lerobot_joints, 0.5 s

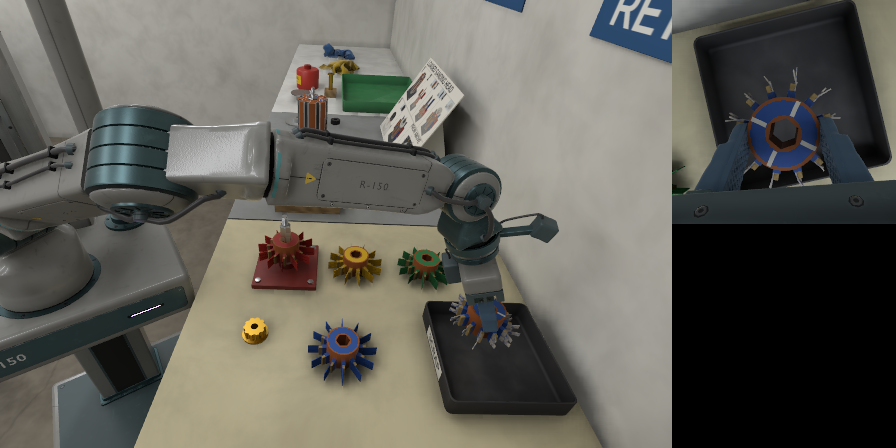R joints -30 61 50 57 -52 57 25, 544 581 121, 25 30 -92, 76 -66 0, 53. Torso joints 479. Base. Camera 717 172 551, -66 45 -60, 54 84 4
{"j1.pos": -29.7, "j2.pos": 61.0, "j3.pos": 49.6, "j4.pos": 56.6, "j5.pos": -52.4, "j6.pos": 56.6, "j7.pos": 25.0, "grip.pos": 48, "t1.pos": 478.9, "forward.pos": 0.0, "left.pos": 0.0, "turn_left.pos": 0.0}

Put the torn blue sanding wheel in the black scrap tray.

{"j1.pos": -31.8, "j2.pos": 68.2, "j3.pos": 46.4, "j4.pos": 51.8, "j5.pos": -53.7, "j6.pos": 51.8, "j7.pos": 23.3, "grip.pos": 39, "t1.pos": 478.9, "forward.pos": 0.0, "left.pos": 0.1, "turn_left.pos": 0.0}
